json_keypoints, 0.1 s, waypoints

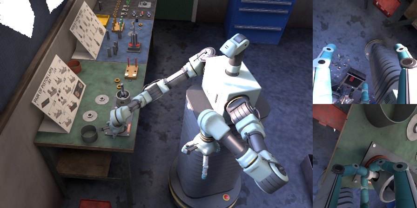R 618 -107 47, 10 -31 -94, -36 -90 26, 12, tips 0 -3 129, 17 8 131, -17 9 131. L 305 369 385, 0 0 -100, 72 -70 0, 142, tips 0 82 147, 71 -41 147, -71 -41 147. Base. Camera 660 926 1390, -18 -65 -73, -97 25 2
{"right": {"points": [605.8, -69.5, 160.8, 624.0, -92.8, 43.4, 612.4, -121.3, 51.6], "thumb": [0.0, -3.3, 129.2], "index": [17.4, 8.4, 131.0], "middle": [-17.2, 8.6, 131.0]}, "left": {"points": [304.6, 368.7, 504.8, 362.7, 312.1, 384.8, 246.6, 425.2, 384.8], "thumb": [0.0, 82.0, 146.6], "index": [71.1, -41.0, 146.5], "middle": [-71.1, -41.0, 146.5]}, "base": [0.0, 0.0, 0.000]}

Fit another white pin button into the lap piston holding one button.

{"right": {"points": [604.0, -72.7, 161.0, 620.0, -101.3, 45.1, 612.7, -119.2, 50.2], "thumb": [0.0, -1.2, 127.7], "index": [5.4, 6.4, 125.0], "middle": [-7.3, 7.3, 125.9]}, "left": {"points": [304.6, 369.5, 504.7, 362.6, 312.0, 385.1, 246.5, 425.1, 384.3]}, "base": [-0.1, 0.2, -0.001]}
